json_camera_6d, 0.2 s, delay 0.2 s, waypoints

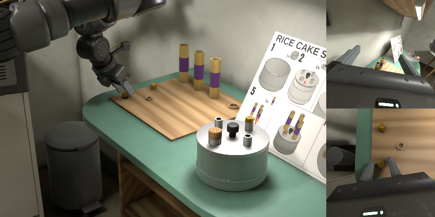R -120 -57 1713, 39 56 73, 74 29 -61, 40. L -67 -420 1710, 92 22 -31, -38 44 -81, 110. Camera 734, -1 -90 -44
{"right": {"position": [-0.120, -0.057, 1.713], "rotation": [0.555, -0.775, 0.303, 0.735, 0.286, -0.614], "gripper": 0.040}, "left": {"position": [-0.067, -0.420, 1.710], "rotation": [0.043, -0.870, -0.491, -0.383, 0.440, -0.813], "gripper": 0.110}}

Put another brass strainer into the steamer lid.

{"right": {"position": [-0.120, -0.058, 1.713], "rotation": [0.555, -0.775, 0.303, 0.736, 0.286, -0.614], "gripper": 0.000}, "left": {"position": [-0.067, -0.420, 1.709], "rotation": [0.042, -0.869, -0.493, -0.394, 0.439, -0.808], "gripper": 0.110}}
